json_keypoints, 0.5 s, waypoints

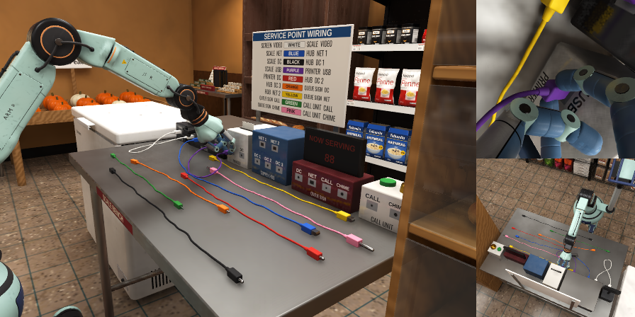R 681 2 846, 65 1 -76, 76 -2 65, 22, tips 0 28 102, 14 0 143, -14 1 142. Base. Camera 40 -943 1153, 56 78 -28, 81 -59 1
{"arm": {"points": [603.0, 0.8, 937.6, 665.2, 2.3, 832.9, 696.8, 1.6, 859.9], "thumb": [0.0, 28.4, 102.2], "index": [14.3, 0.5, 142.6], "middle": [-13.7, 0.8, 142.2]}, "base": [0.0, 0.0, 0.000]}

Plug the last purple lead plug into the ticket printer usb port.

{"arm": {"points": [603.5, 1.0, 937.4, 658.4, 2.7, 826.4, 704.5, 1.6, 865.9], "thumb": [0.0, 28.3, 102.2], "index": [26.1, 10.1, 143.0], "middle": [-25.5, 10.4, 142.6]}, "base": [-0.3, -0.1, 0.000]}
